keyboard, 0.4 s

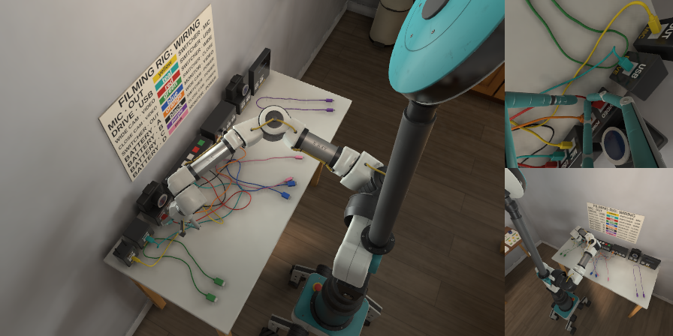R -300 1322 597, -39 90 18, -82 -43 37, 13, tips 0 -29 167, 6 -2 198, -4 -1 197. Base. Camera 1367, 0 85 53, 100 0 0

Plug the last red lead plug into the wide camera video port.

> z16 index 16 11 6 middle -20 12 6
